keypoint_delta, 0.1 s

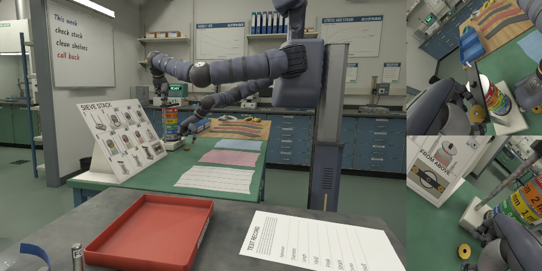R -80 278 1380, 0 100 0, -97 0 26, 31, tips 15 15 124, 15 78 125, 6 44 75, -10 40 66, -21 39 59. L -192 82 1387, 0 100 0, -8 0 -100, 24, tips 15 -20 125, 15 -74 125, 6 -44 74, -10 -40 66, -21 -39 59. Base. Camera 1150, 0 18 98, 100 -1 0

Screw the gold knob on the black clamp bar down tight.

Rt500500500i500500500m500500500r499500500l500500500 L501500500501500505499500496t500501500i500500500m500500500r500500499l500500500 B500500500
